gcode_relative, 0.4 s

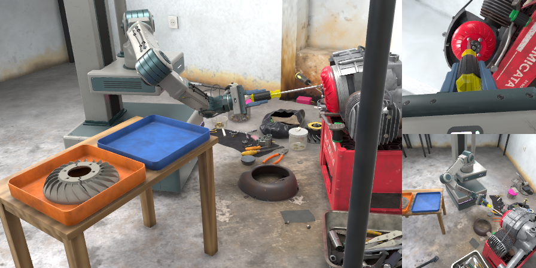R 560 -52 394, 98 13 18, 22 -45 -86, 31. Base. Camera 746 -1589 952, -25 87 -42, 97 25 -6

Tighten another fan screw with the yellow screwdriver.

G91 G1 X-0.4 Y-1.5 Z3.3 A44.7 B2.1 C9.6 S21.1
